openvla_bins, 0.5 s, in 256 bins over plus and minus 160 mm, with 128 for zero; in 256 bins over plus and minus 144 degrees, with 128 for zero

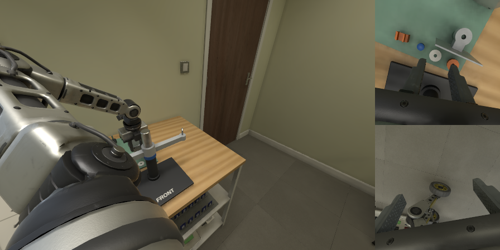R 336 667 -153, 0 87 50, -42 45 -79, 110. L -244 104 602, -12 79 60, 73 -34 59, 38. Base. Head 55 30. Camera 1293, 0 -87 -50

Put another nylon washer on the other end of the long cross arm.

128 128 128 128 128 128 255 128 176 156 128 130 129 87 128 128 128 128 128
